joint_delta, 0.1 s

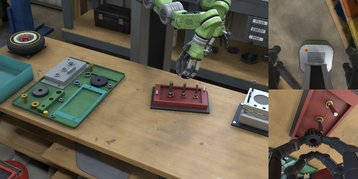R joints 8 30 45 40 93 151 111, 604 -365 142, -9 -37 -92, 98 -19 -1, 28, tips 18 -22 146, 18 22 146, -18 7 146, -18 -3 147. L joints -26 -37 81 67 124 142 -119, 386 47 31, 0 0 -100, 0 -100 0, 126, tips 18 74 147, 18 -74 147, -18 -74 147, -18 74 147. Torso joints 677. Base. Camera 1540 -1240 984, -67 45 -60, 54 84 2

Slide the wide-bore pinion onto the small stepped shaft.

R476627360481550455598486t500518493i500475489m500475486r500526484 L500499500500500501500500 B500500500
